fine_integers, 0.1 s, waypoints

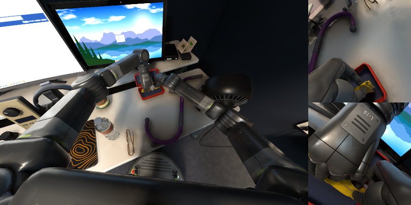R 610 36 47, 23 12 -97, 85 45 26, 0, tips 16 39 124, 18 54 125, 7 45 63, -10 43 56, -22 42 51. L 563 121 47, 24 13 -96, 85 45 28, 0, tips 16 -40 123, 17 -54 125, 7 -45 63, -10 -43 56, -22 -42 51. Base. Camera 108 7 584, 55 6 -83, 9 -100 -1
60976,3570,4734,15385,25643,3382,0,1621,3901,12382,1831,5390,12480,674,4459,6270,-1047,4323,5566,-2204,4175,5094,56343,12067,4738,15323,25549,3630,0,1555,-3997,12334,1719,-5407,12458,685,-4513,6285,-969,-4329,5558,-2203,-4163,5063,0,0,0

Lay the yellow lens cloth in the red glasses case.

60291,3204,3815,15571,25954,2632,0,1666,5423,11764,1876,4045,11932,671,4465,6268,-1068,4357,5537,-2150,4132,5116,55647,11759,3705,15518,25883,2911,33,1643,-5228,11869,1915,-4005,11856,682,-4517,6281,-979,-4350,5551,-2171,-4165,5056,15,-13,0
